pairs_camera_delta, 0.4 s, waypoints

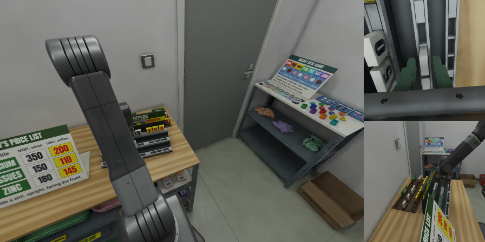R -283 121 833, 0 75 66, 28 63 -72, 26. Base. Camera 733, 0 -75 -66

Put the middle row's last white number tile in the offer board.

position x=-14 y=-80 z=-44 rotation rx=+0.1 ry=+0.0 rz=+0.1 | base forward=+0 left=+0 turn_left=+0.0
